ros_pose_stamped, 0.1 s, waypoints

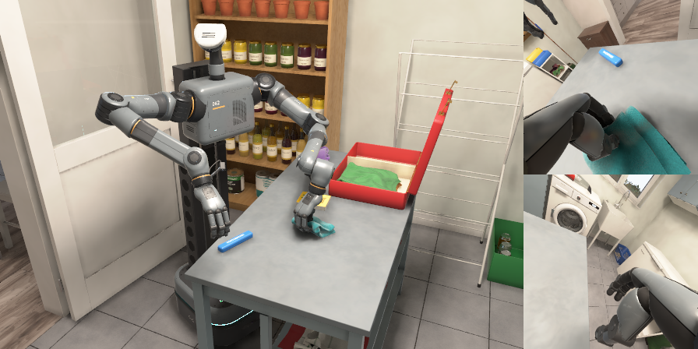R 565 -383 987, -1 -1 -100, 98 -18 0, 56, tips 16 11 124, 27 83 125, 6 83 124, -16 84 121. L 580 3 841, 1 23 -97, 5 97 23, 9, tips 18 -37 122, 25 -62 125, 6 -63 125, -13 -57 121. Base. Camera 1564 -1036 1748, -69 58 -44, 65 76 -2
right_pose: {position: {x: 0.5645, y: -0.3831, z: 0.9868}, orientation: {x: 0.768, y: 0.641, z: -0.006, w: 0.002}}
right_gripper: {position: 0.0562}
right_thumb: {thumb_x: 0.0164, thumb_y: 0.0105, thumb_z: 0.1236}
right_index: {index_x: 0.0268, index_y: 0.0830, index_z: 0.1248}
right_middle: {middle_x: 0.0056, middle_y: 0.0835, middle_z: 0.1245}
right_ring: {ring_x: -0.0159, ring_y: 0.0836, ring_z: 0.1210}
left_pose: {position: {x: 0.5798, y: 0.0028, z: 0.8407}, orientation: {x: 0.028, y: 0.993, z: 0.114, w: 0.003}}
left_gripper: {position: 0.0085}
left_thumb: {thumb_x: 0.0178, thumb_y: -0.0374, thumb_z: 0.1218}
left_index: {index_x: 0.0249, index_y: -0.0624, index_z: 0.1249}
left_middle: {middle_x: 0.0056, middle_y: -0.0625, middle_z: 0.1247}
left_ring: {ring_x: -0.0135, ring_y: -0.0570, ring_z: 0.1212}
base: {forward: 0.0000, left: 0.0000, turn_left: 0.000}

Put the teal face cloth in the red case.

right_pose: {position: {x: 0.5637, y: -0.3834, z: 0.9864}, orientation: {x: 0.766, y: 0.643, z: -0.003, w: 0.002}}
right_gripper: {position: 0.0561}
right_thumb: {thumb_x: 0.0165, thumb_y: 0.0104, thumb_z: 0.1236}
right_index: {index_x: 0.0272, index_y: 0.0825, index_z: 0.1248}
right_middle: {middle_x: 0.0056, middle_y: 0.0837, middle_z: 0.1245}
right_ring: {ring_x: -0.0162, ring_y: 0.0833, ring_z: 0.1210}
left_pose: {position: {x: 0.5812, y: 0.0288, z: 0.9021}, orientation: {x: -0.006, y: 0.997, z: 0.071, w: -0.004}}
left_gripper: {position: 0.0000}
left_thumb: {thumb_x: 0.0208, thumb_y: -0.0632, thumb_z: 0.1109}
left_index: {index_x: 0.0229, index_y: -0.0424, index_z: 0.1178}
left_middle: {middle_x: 0.0056, middle_y: -0.0513, middle_z: 0.1211}
left_ring: {ring_x: -0.0134, ring_y: -0.0546, ring_z: 0.1205}
base: {forward: 0.0000, left: 0.0000, turn_left: -0.001}
